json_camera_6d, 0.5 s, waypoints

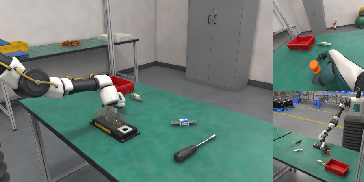R -136 64 1188, -49 42 77, 74 -26 62, 57, tips 15 11 124, 23 83 126, 7 82 125, -10 40 66, -22 40 59. Base. Camera 513, -4 -94 -35
{"arm": {"position": [-0.136, 0.064, 1.188], "rotation": [-0.460, -0.868, 0.187, 0.743, -0.261, 0.616], "gripper": 0.057, "thumb": [0.015, 0.011, 0.124], "index": [0.023, 0.083, 0.126], "middle": [0.007, 0.082, 0.125], "ring": [-0.010, 0.040, 0.066], "little": [-0.022, 0.040, 0.059]}, "base": [0.000, 0.000, 0.000]}

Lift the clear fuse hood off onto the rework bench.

{"arm": {"position": [-0.134, 0.023, 1.164], "rotation": [-0.460, -0.868, 0.186, 0.743, -0.262, 0.615], "gripper": 0.078, "thumb": [0.015, -0.002, 0.125], "index": [0.024, 0.095, 0.126], "middle": [0.007, 0.096, 0.126], "ring": [-0.010, 0.040, 0.065], "little": [-0.021, 0.039, 0.060]}, "base": [0.000, 0.000, 0.000]}
